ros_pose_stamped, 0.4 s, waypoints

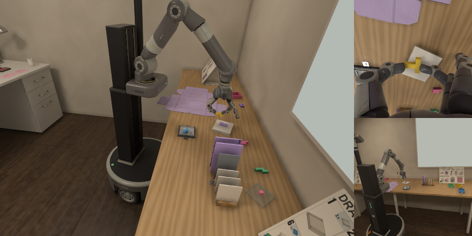R 572 -54 84, 0 0 -100, 97 25 0, 33, tips 0 -31 158, 30 109 169, 0 25 160, -30 108 169. Base. Camera 596 -1126 655, -22 83 -52, 95 30 6
pose: {position: {x: 0.5724, y: -0.0542, z: 0.0844}, orientation: {x: -0.613, y: -0.790, z: 0.000, w: 0.001}}
gripper: {position: 0.0327}
thumb: {thumb_x: 0.0000, thumb_y: -0.0306, thumb_z: 0.1583}
index: {index_x: 0.0303, index_y: 0.1087, index_z: 0.1692}
middle: {middle_x: 0.0000, middle_y: 0.0254, middle_z: 0.1603}
ring: {ring_x: -0.0303, ring_y: 0.1084, ring_z: 0.1693}
base: {forward: 0.0000, left: 0.0000, turn_left: 0.000}

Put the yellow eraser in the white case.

pose: {position: {x: 0.5261, y: -0.1105, z: 0.0848}, orientation: {x: -0.830, y: -0.557, z: 0.002, w: -0.002}}
gripper: {position: 0.0179}
thumb: {thumb_x: 0.0000, thumb_y: -0.0277, thumb_z: 0.1578}
index: {index_x: 0.0303, index_y: 0.1083, index_z: 0.1694}
middle: {middle_x: 0.0000, middle_y: 0.0216, middle_z: 0.1589}
ring: {ring_x: -0.0303, ring_y: 0.1090, ring_z: 0.1685}
